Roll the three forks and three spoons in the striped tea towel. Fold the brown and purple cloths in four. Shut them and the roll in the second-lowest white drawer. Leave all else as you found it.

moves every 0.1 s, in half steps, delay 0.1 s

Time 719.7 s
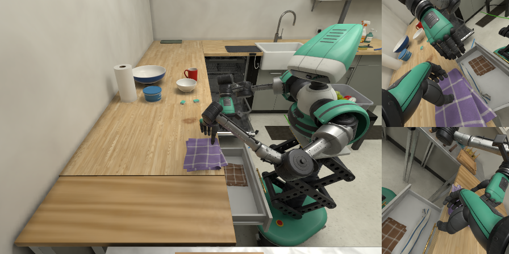C535 R540646461501600501499501400048t515516624i521578625m504578625r487578621l473581609e579638544 L518646435501600500499500400049t515485625i521421626m504421625r487422622l472419609e582629377

R437506445 L428508531
R445524441 L443524535
R454540447 L459540533
R472548463 L478550524
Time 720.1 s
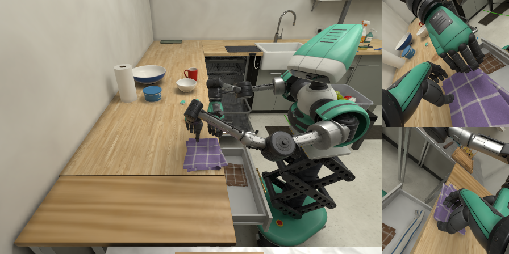C535 R527647450501600501499501400048t515516624i521578625m504578625r487578621l473581609e575633530 L503648441501600500499500400049t515485625i521421626m504421625r487422622l472419609e574624394

R489546482 L492546512e500514503
R498528496 L499530504
R500510500
hold
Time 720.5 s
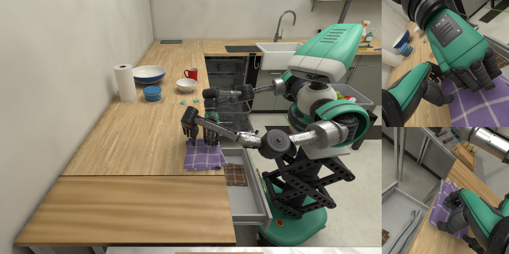C535 R523656445501600500499501400048t515516624i521578625m504578625r487578621l473581609e575634525 L500657444500600499499499400049t515485625i521421626m504421625r487422622l472419609e573625397

hold
hold
R501502499 L501504499
R501506499 L501508499
R501512496 L500512497501500499500
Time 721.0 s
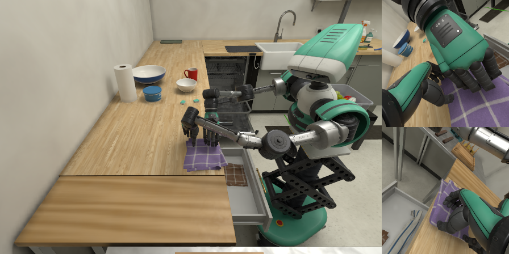C535 R523657445500600500498500400048t515516624i521578625m504578625r487578621l473581609e576635525 L500657444500600499499499400049t515485625i521421626m504421625r487422622l472419609e573626396

R500514494 L500514497
R500512494 L500514500
R500508497 L500510500
R501504499 L500504500
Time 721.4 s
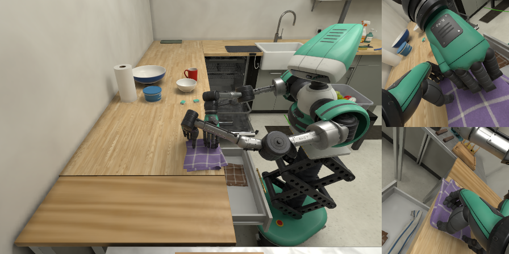C535 R523659444500600500498500400048t515516624i521578625m504578625r487578621l473581609e576636524 L500660444500600500499500400049t515485625i521421626m504421625r487422622l472419609e573627396

R501502499
hold
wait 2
L501500499
R500502500 L501502499
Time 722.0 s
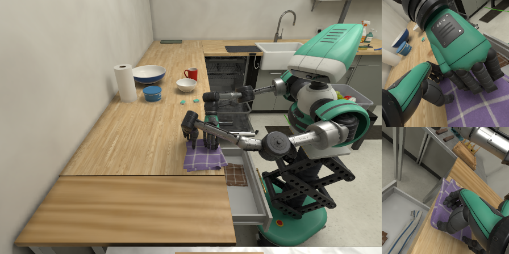C535 R523660443500600500498500400048t515516624i521578625m504578625r487578621l473581609e576636524 L500661444500600500499500400049t515485625i521421626m504421625r487422622l472419609e573628396

R500506500 L500506500
R500508500 L500508500
R500508500 L501508501
R500510500 L500508500m500501500
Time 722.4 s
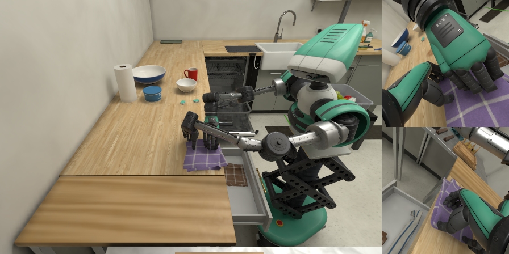C535 R523661443500600500499500400048t515516624i521578625m504578625r487578621l473581609e576637524 L500662444500600500499500400049t515485625i521421626m504421625r487422622l472419609e574628396

R500510500500500500500 L500510500
hold
Rm501501501
R499510501 L499510499
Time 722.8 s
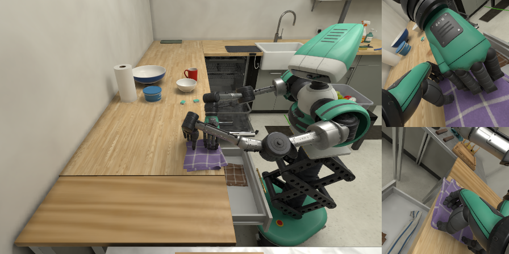C535 R523661443500600499498499400047t515515624i521578625m504578625r487578621l473581609e576637524 L500662444500600500499500400049t514485625i521421626m504422625r487422622l472419609e574628396

Rt501500501 Lt501499500
Rm500502501
Lt502499499i500501499
Rt501499500
hold
Rt500503500i500498501m500498501r500497500l500498500 Lt501497500i500502500m500503500r500503500l500503500
Rt500505500i500495500m500496500r500495500l500495500 Lt500495500i500505500m500505500r500505500l500505500
Rm500495500 Lr500505500
